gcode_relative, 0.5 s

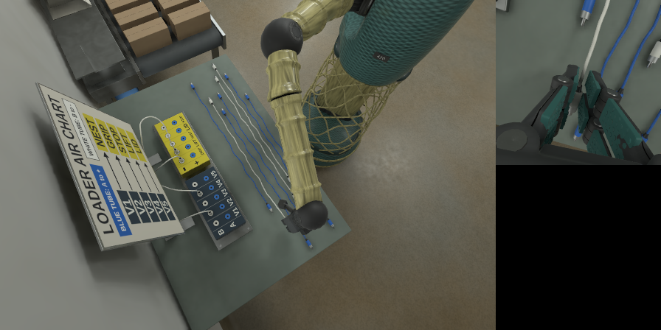R 930 -46 887, 2 -6 -100, -87 49 -4, 12. Base. Camera 1116 -165 1809, -32 -12 -94, -45 89 4

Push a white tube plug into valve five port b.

G91 G1 X-9.6 Y-83.4 Z56.9 A-22.7 B-1.7 C19.3 S0.4
